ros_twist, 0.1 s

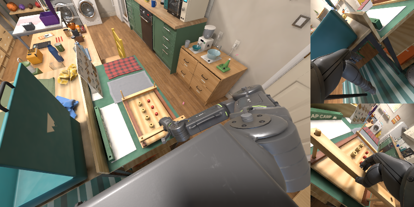R 319 -198 969, 4 -2 -100, 100 3 4, 20, tips 12 23 104, 20 55 105, 5 55 105, -9 36 47, -18 35 43. L 141 320 892, 0 0 -100, -100 0 0, 81, tips 13 10 103, 18 -89 104, 3 -90 105, -11 -90 102, -24 -88 86. Base. Camera 114 -33 1606, 50 -26 -83, -47 -88 0

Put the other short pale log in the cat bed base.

right_twist: {linear: {x: 0.000, y: 0.001, z: -0.014}, angular: {x: 0.00, y: 0.00, z: 0.00}}
right_gripper: {position: 0.005}
right_thumb: {thumb_x: 0.000, thumb_y: 0.000, thumb_z: 0.000}
right_index: {index_x: 0.000, index_y: 0.000, index_z: 0.000}
right_middle: {middle_x: 0.000, middle_y: 0.000, middle_z: 0.000}
right_ring: {ring_x: 0.000, ring_y: 0.000, ring_z: 0.000}
right_little: {little_x: 0.000, little_y: 0.000, little_z: 0.000}
left_twist: {linear: {x: 0.000, y: 0.000, z: 0.000}, angular: {x: 0.00, y: 0.00, z: 0.00}}
left_gripper: {position: 0.081}
left_thumb: {thumb_x: 0.000, thumb_y: 0.000, thumb_z: 0.000}
left_index: {index_x: 0.000, index_y: 0.000, index_z: 0.000}
left_middle: {middle_x: 0.000, middle_y: 0.000, middle_z: 0.000}
left_ring: {ring_x: 0.000, ring_y: 0.000, ring_z: 0.000}
left_little: {little_x: 0.000, little_y: 0.000, little_z: 0.000}
cmd_vel: {linear: {x: 0.000, y: 0.000}, angular: {z: 0.00}}
